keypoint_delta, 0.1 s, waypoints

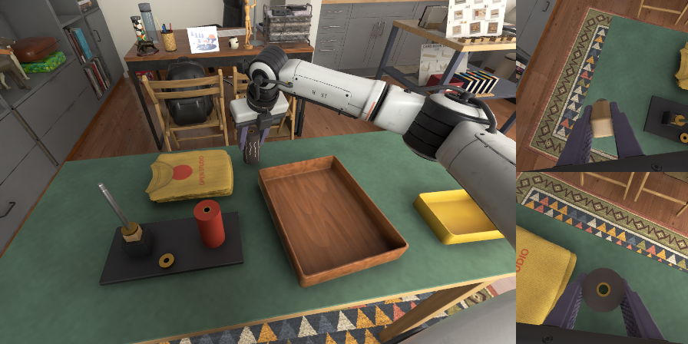R -21 396 545, -16 92 36, 91 0 41, 49. L -445 181 170, -21 92 33, 82 -2 57, 25. Base. Head -22 43. Camera 471, 0 69 73, 100 0 0

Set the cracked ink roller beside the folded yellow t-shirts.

R499512500476501488528499512 L500500501479501484521500512 B500500500 E502500
